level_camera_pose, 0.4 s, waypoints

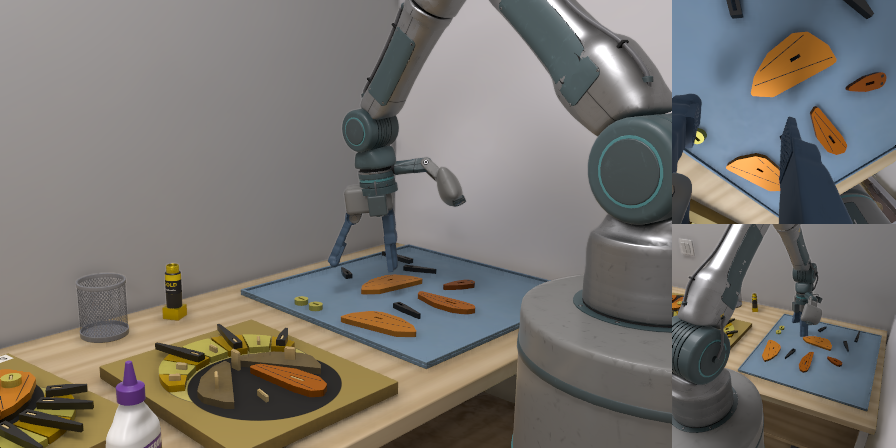R 95 399 1332, 14 99 -3, 98 -14 -15, 89. Base. Camera 472, 0 24 97, 100 0 0
R524600583514599497598486485089 B500500500

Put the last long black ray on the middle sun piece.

R535601622513599490580484442089
